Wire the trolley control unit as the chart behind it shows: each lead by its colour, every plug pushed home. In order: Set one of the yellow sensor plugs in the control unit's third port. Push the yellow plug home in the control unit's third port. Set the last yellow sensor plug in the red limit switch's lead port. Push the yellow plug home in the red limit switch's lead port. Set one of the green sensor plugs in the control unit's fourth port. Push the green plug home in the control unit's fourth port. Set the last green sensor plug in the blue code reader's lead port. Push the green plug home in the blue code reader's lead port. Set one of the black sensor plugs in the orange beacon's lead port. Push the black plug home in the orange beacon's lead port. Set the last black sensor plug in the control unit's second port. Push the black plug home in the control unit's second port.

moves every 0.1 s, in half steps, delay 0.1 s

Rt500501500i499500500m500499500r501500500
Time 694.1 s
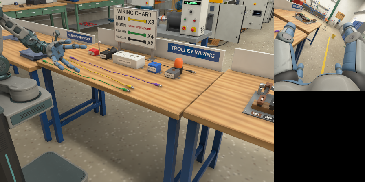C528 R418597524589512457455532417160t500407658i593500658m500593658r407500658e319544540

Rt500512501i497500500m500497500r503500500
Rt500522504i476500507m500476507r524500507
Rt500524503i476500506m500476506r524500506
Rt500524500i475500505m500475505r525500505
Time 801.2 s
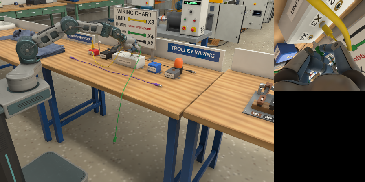C528 R500625650557561556541421545000t500522627i512500655m500482595r483500657e402569581

R499516501
R499520501499502499500
R500518500499504499500
R500514500
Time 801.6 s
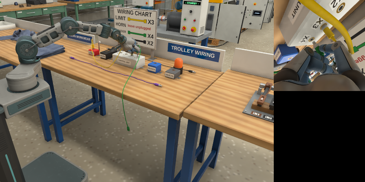C528 R500627650558561554541421546000t500522627i512500655m500482595r483500657e401570582

R499510501
R500508500
R500506500
R500504500
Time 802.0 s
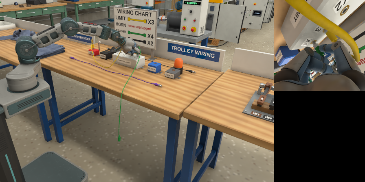C528 R500630650559561553541421545000t500522627i512500655m500482595r483500657e401571583

hold
hold
hold
hold
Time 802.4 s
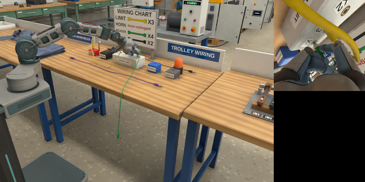C528 R500630650559561553541421545000t500522627i512500655m500482595r483500657e401571583

hold
hold
hold
hold
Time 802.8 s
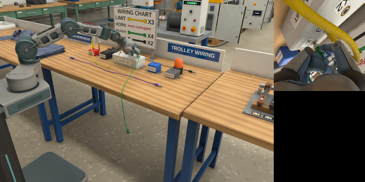C528 R500630650559561553541421545000t500522627i512500655m500482595r483500657e401571583

hold
hold
hold
hold
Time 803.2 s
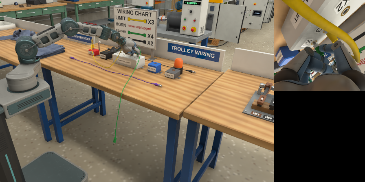C528 R500630650559561553541421545000t500522627i512500655m500482595r483500657e401571583

R500504500
R500508500
R500510500
R500510500
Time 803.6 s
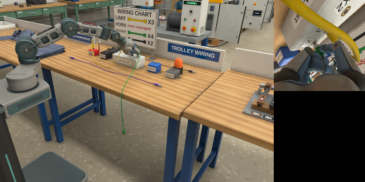C528 R500631650559561553541421545000t500522627i512500655m500482595r483500657e401571583

R500512500
R500512500
hold
hold
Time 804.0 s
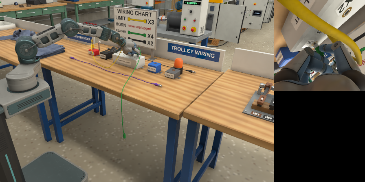C528 R500631650559560554540420545000t500522627i512500655m500482595r483500657e401572583

hold
hold
hold
hold
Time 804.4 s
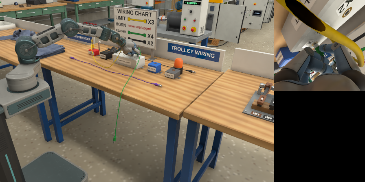C528 R500632650559560554540420545000t500522627i512500655m500482595r483500657e401572583

hold
hold
hold
hold
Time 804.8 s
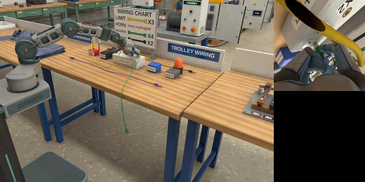C528 R500632650559560554540420545000t500522627i512500655m500482595r483500657e401572583

hold
Ri494500496r507500496
Ri509500500r491500500
Rr491500499
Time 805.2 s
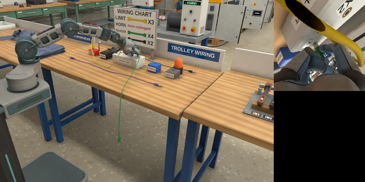C528 R500632650559560554540420545000t500522627i512500655m500482595r483500657e401572583

Ri509500499r491500499
Rt500508492i509500500r497500500
Ri504500501r502500501
Rt500507493i501500502
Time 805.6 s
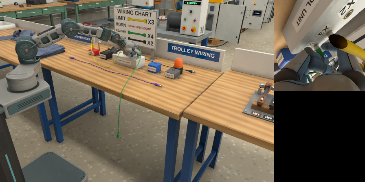C528 R500633650559561553541421545000t500522627i522500654m500482595r474500656e402572583

Rt500506493i498500503r503500501
hold
hold
hold
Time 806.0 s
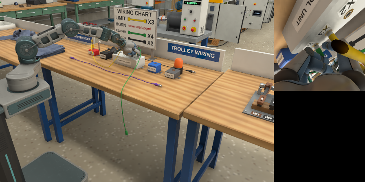C528 R500633650559561553541421545000t500522628i523500657m500482595r477500657e402572583

hold
hold
hold
hold
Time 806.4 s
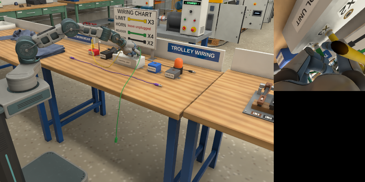C528 R500633650559561553541421545000t500522628i522500657m500482595r478500657e402572583

hold
hold
hold
hold
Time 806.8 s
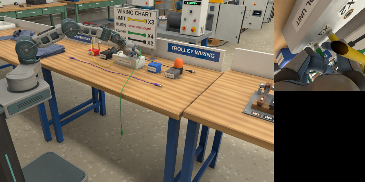C528 R500633650559561553541421545000t500522628i522500657m500482595r478500657e402572583

hold
hold
hold
hold
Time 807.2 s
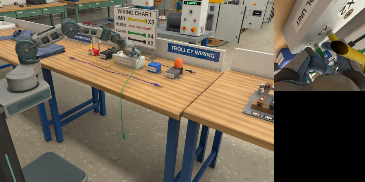C528 R500633650559561553541421545000t500522628i522500657m500482595r478500657e402572583

hold
R500492500504500498500
R501482499508502497500
R503474497514504494500
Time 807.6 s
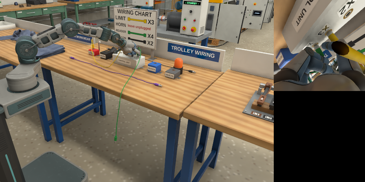C528 R500632650559560554541420544000t500522628i522500657m500482595r478500657e401572583

R501470499517504491500e487504491
R503474497512504492500
R500482500507502496500
hold
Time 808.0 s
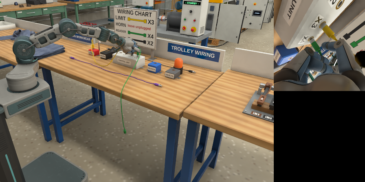C528 R501626649563552558538414535000t500522628i522500657m500482595r478500657e399572581

hold
hold
hold
hold
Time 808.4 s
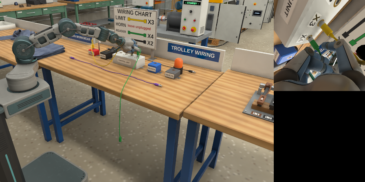C528 R501625649564550558537414534000t500522627i522500657m500482595r478500657e398571581

hold
hold
Ri492500500r508500500
Ri490500500r510500500
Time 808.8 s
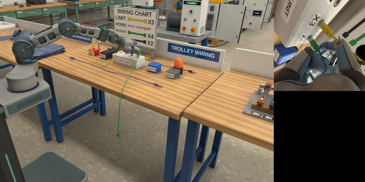C528 R501625649564550558537414534000t500522628i522500657m500482595r478500657e398571581

Ri490500500r510500500
Ri493500500r507500500
Rr507500500
R500500500i497500500r509500499
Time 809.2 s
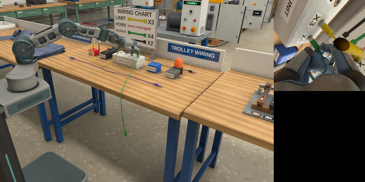C528 R501625649564550558537414534000t500522627i512500658m500482595r487500658e398571581

Ri495500498r511500497
Ri492500497r511500496
Ri488500495r511500494
Ri485500493r507500495
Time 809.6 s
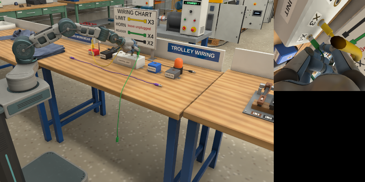C528 R501625649564550558537414534000t500522627i513500659m500482595r491500659e398571581

Ri483500490r502500497
hold
hold
hold
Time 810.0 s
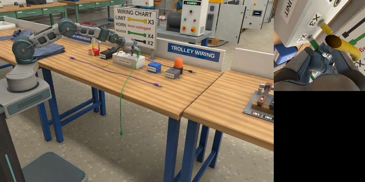C528 R501625649564550558537414534000t500522628i509500658m500482595r487500659e398571581

hold
hold
hold
hold
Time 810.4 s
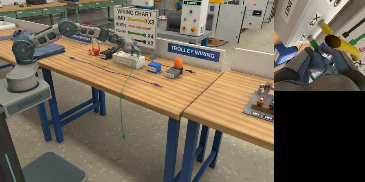C528 R501625649564550558537414534000t500522628i507500656m500482595r486500659e398571581

hold
hold
hold
hold
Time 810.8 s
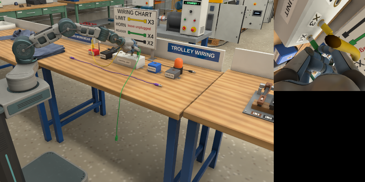C528 R501625649564550558537414534000t500522627i507500656m500482595r486500660e398571581

hold
hold
R501504501
R503508503
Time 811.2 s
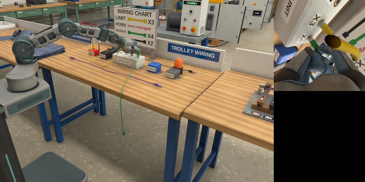C528 R501625649564550558537414534000t500522628i507500656m500482595r486500660e398571581

R503514503
R500520503
R499526501
R500532500
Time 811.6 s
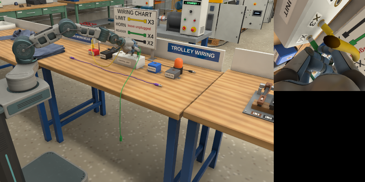C528 R501626650564550558536413534000t500522628i506500656m500482595r485500660e399572581

R500536500500500503500i505500503
R499540501i509500505
R499540501i513500506
Ri513500506
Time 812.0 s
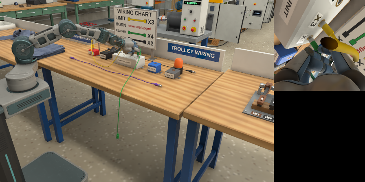C528 R501626650565547559535412532000t500522627i507500656m500482595r485500660e399573581

Ri511500505
Ri502500502
R495526506
R496504507
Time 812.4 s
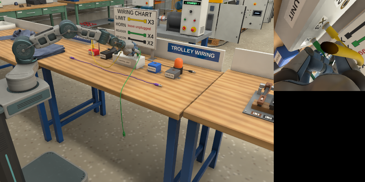C528 R502631649564550558537413533000t500522628i521500662m500482595r488500658e400574581

Rr506500497
Ri498500500
hold
R496492504
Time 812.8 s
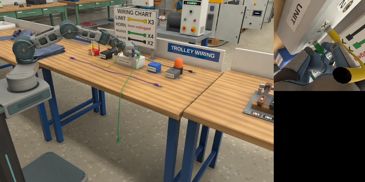C528 R502631649564550558537413533000t500522628i520500662m500482595r488500659e400574581

R497484506i497500499
R497478506
R497476506
R497480506
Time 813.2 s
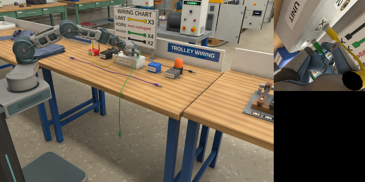C528 R502629649564550558537413533000t500522628i520500663m500482595r487500659e400573581

R497484506
R497492503
hold
Rr505500498
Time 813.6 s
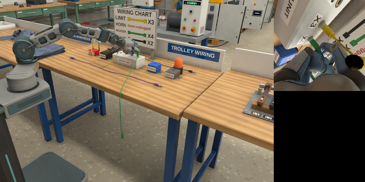C528 R501627650564550558537413533000t500522628i517500662m500482595r490500658e399572581

Rr506500497
hold
R500500500
hold
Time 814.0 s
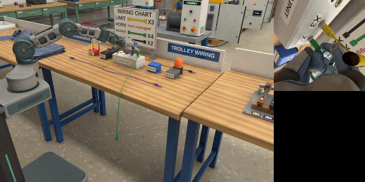C528 R501627650564550558537413533000t500522628i517500662m500482595r490500658e399572581

hold
hold
Ri504500500r499500499
Ri506500499r490500500
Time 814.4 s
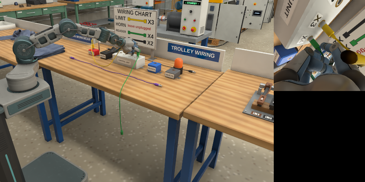C528 R501627650564550559537413533000t500522628i517500662m500482595r491500657e399572581

Ri505500499
Ri500500498r490500500
Ri496500496r496500500
Rr499500500
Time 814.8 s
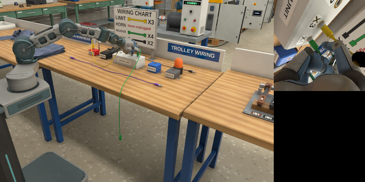C528 R501627650564550559537413533000t500522628i522500661m500482595r482500657e399572581

Ri498500498r501500501
hold
Rr501500501
hold
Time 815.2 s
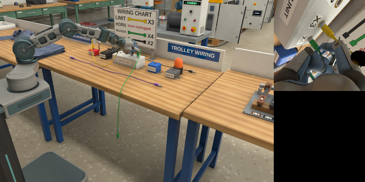C528 R501627650564550559537413533000t500522628i518500658m500482595r481500657e399572581

hold
hold
hold
hold
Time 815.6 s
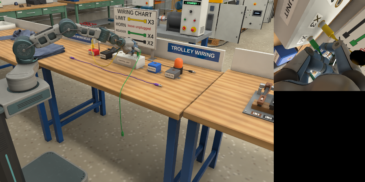C528 R501627650564550559537413533000t500522628i518500658m500482595r482500658e399572581

hold
hold
hold
hold
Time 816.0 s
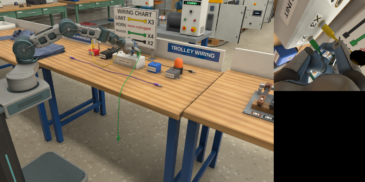C528 R501627650564550559537413533000t500522628i518500658m500482595r482500658e399572581

hold
hold
hold
hold
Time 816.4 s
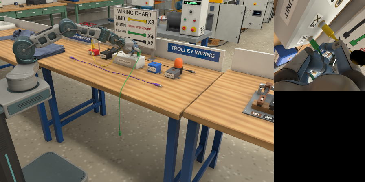C528 R501627650564550559537413533000t500522628i518500658m500482595r482500658e399572581

hold
hold
hold
hold
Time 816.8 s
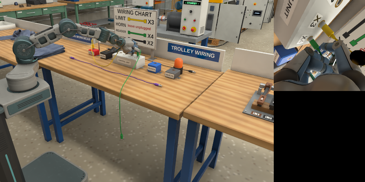C528 R501627650564550559537413533000t500522628i518500658m500482595r482500658e399572581

hold
hold
hold
hold
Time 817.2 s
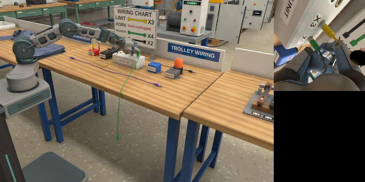C528 R501627650564550559537413533000t500522628i518500658m500482595r482500658e399572581

hold
hold
hold
hold
